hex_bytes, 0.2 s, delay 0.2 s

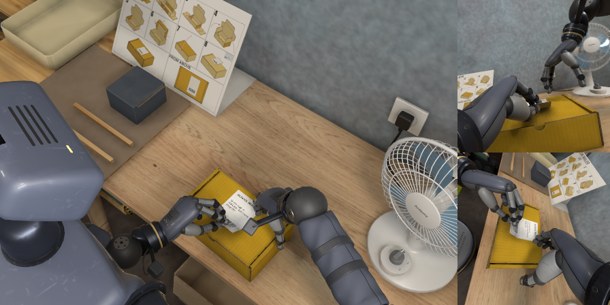R 96 1002 546, 4 99 -10, -40 10 91, 80, tips 15 -1 125, 21 95 125, 4 94 126, -12 95 122, -28 95 107. L -10 1022 572, 81 55 18, -34 71 -62, 0, tips 14 -40 124, 24 -49 125, 6 -52 125, -10 -43 56, -22 -42 51. Base. Camera 1116, 0 80 60, 100 -1 0

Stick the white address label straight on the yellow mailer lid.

8538C18628008008002AF8008008008008008008008008008008008008008008008048077FF800800800FFF800800800800800800800800800800800800800800800800800800
